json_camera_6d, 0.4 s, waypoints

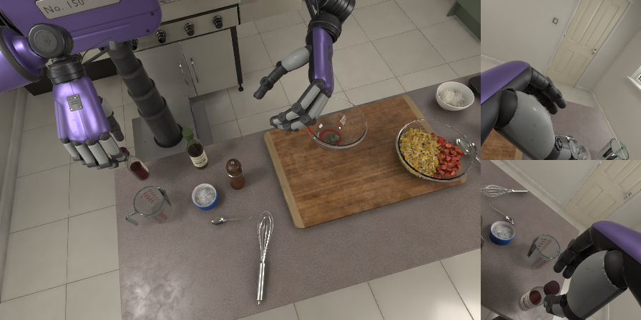R -388 -43 931, 9 46 88, 25 85 -47, 55, tips 27 41 217, 36 121 220, 7 122 219, -22 123 213, -48 127 191. L 84 -152 812, -76 57 32, -41 -79 46, 80, tips 26 -29 218, 37 -135 219, 7 -135 219, -22 -136 213, -48 -140 191. Camera 990, -9 -46 -88
{"right": {"position": [-0.388, -0.043, 0.931], "rotation": [0.965, -0.261, 0.040, 0.249, 0.848, -0.469], "gripper": 0.055, "thumb": [0.027, 0.041, 0.217], "index": [0.036, 0.121, 0.220], "middle": [0.007, 0.122, 0.219], "ring": [-0.022, 0.123, 0.213], "little": [-0.048, 0.127, 0.191]}, "left": {"position": [0.084, -0.152, 0.812], "rotation": [-0.511, -0.215, -0.832, -0.408, -0.791, 0.455], "gripper": 0.080, "thumb": [0.026, -0.029, 0.218], "index": [0.037, -0.135, 0.219], "middle": [0.007, -0.135, 0.219], "ring": [-0.022, -0.136, 0.213], "little": [-0.048, -0.140, 0.191]}}

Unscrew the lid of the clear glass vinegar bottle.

{"right": {"position": [-0.387, -0.031, 0.955], "rotation": [0.964, -0.262, 0.039, 0.248, 0.846, -0.471], "gripper": 0.049, "thumb": [0.026, 0.044, 0.217], "index": [0.037, 0.120, 0.220], "middle": [0.007, 0.120, 0.219], "ring": [-0.022, 0.121, 0.213], "little": [-0.048, 0.124, 0.191]}, "left": {"position": [0.084, -0.152, 0.812], "rotation": [-0.517, -0.212, -0.829, -0.408, -0.790, 0.457], "gripper": 0.080, "thumb": [0.026, -0.028, 0.218], "index": [0.037, -0.136, 0.219], "middle": [0.007, -0.136, 0.219], "ring": [-0.022, -0.136, 0.213], "little": [-0.048, -0.140, 0.191]}}
